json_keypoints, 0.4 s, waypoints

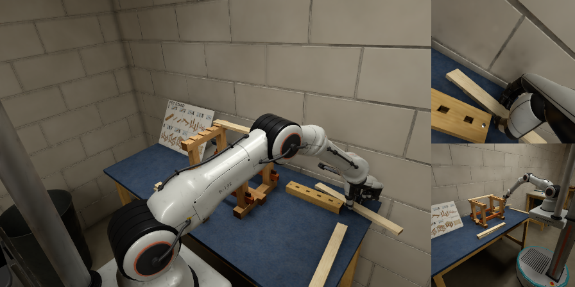R 861 -167 23, 0 0 -100, 99 -14 0, 30, tips 23 45 175, 33 97 177, 9 95 178, -14 57 87, -30 57 78. Base. Camera -75 -380 804, 60 64 -47, 69 -72 -10
{"arm": {"points": [860.3, -167.2, 142.9, 836.0, -163.8, 22.8, 885.4, -170.8, 23.0], "thumb": [23.0, 44.8, 175.1], "index": [32.8, 97.3, 176.6], "middle": [8.8, 94.6, 177.8], "ring": [-13.5, 56.9, 86.7], "little": [-29.7, 56.7, 77.9]}, "base": [0.0, 0.0, 0.000]}

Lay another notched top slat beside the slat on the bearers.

{"arm": {"points": [860.5, -167.8, 144.7, 843.5, -165.3, 24.6, 878.2, -170.3, 24.7], "thumb": [23.9, 74.8, 164.1], "index": [32.0, 86.7, 174.1], "middle": [8.0, 74.1, 169.7], "ring": [-14.6, 58.6, 80.3], "little": [-30.2, 58.6, 73.0]}, "base": [0.1, 0.0, 0.000]}
